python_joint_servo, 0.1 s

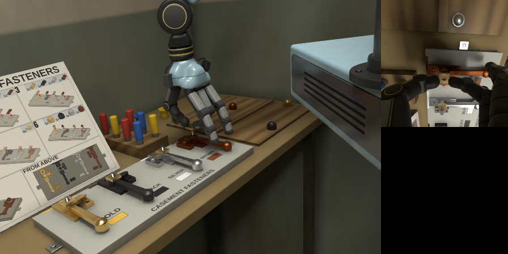R joints -11 50 38 113 -53 37 -141, 513 386 68, -1 -2 -100, -70 -71 2, 16, tips 0 -22 158, 30 95 176, 0 18 161, -30 95 176. Torso joints 621. Base. Camera -372 403 401, 94 -1 -35, -6 -99 -11
arm.servo_j([-0.196, 0.879, 0.656, 1.969, -0.924, 0.648, -2.458])
arm.gripper.move(0.016)
arm.move_thumb(0.000, -0.022, 0.158)
arm.move_index(0.030, 0.095, 0.176)
arm.move_middle(0.000, 0.018, 0.161)
arm.move_ring(-0.030, 0.095, 0.176)
torso.move(0.621)
base.move(0.000, 0.000, 0.000)

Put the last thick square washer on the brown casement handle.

arm.servo_j([-0.190, 0.883, 0.658, 1.973, -0.934, 0.638, -2.471])
arm.gripper.move(0.001)
arm.move_thumb(0.000, -0.015, 0.155)
arm.move_middle(0.000, 0.008, 0.156)
